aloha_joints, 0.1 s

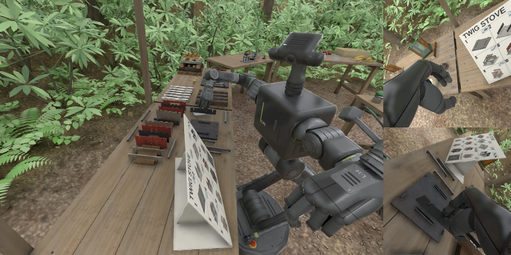R joints 123 112 -106 126 117 -73 -68, 296 -373 105, 23 0 -97, 22 97 5, 0, tips 16 39 124, 22 51 126, 4 50 125, -13 49 121, -28 49 109. L joints -3 86 65 113 95 -108 20, 319 456 323, 0 0 -100, -100 0 0, 30, tips 15 -24 124, 24 -70 125, 6 -69 125, -10 -40 66, -21 -39 60. Torso joints 210. Base. Camera 577 596 644, -16 -81 -56, -98 18 4
[-0.049, 1.495, 1.143, 1.972, 1.653, -1.887, 0.352, 0.32, 0.015, -0.024, 0.124, 0.024, -0.070, 0.125, 0.006, -0.069, 0.125, -0.010, -0.040, 0.066, -0.021, -0.039, 0.060, 2.148, 1.960, -1.858, 2.196, 2.049, -1.279, -1.188, 0.00, 0.016, 0.039, 0.124, 0.022, 0.051, 0.126, 0.004, 0.050, 0.125, -0.013, 0.049, 0.121, -0.028, 0.049, 0.109, 0.210, 0.000, 0.000, 0.000]

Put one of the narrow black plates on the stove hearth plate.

[-0.049, 1.495, 1.143, 1.971, 1.654, -1.887, 0.352, 0.32, 0.015, -0.024, 0.124, 0.024, -0.070, 0.125, 0.007, -0.069, 0.125, -0.009, -0.040, 0.066, -0.021, -0.039, 0.060, 2.114, 1.994, -1.965, 2.269, 1.979, -1.173, -1.211, 0.00, 0.020, 0.073, 0.106, 0.018, 0.028, 0.114, 0.005, 0.042, 0.121, -0.012, 0.044, 0.120, -0.028, 0.049, 0.109, 0.210, 0.000, 0.000, 0.000]
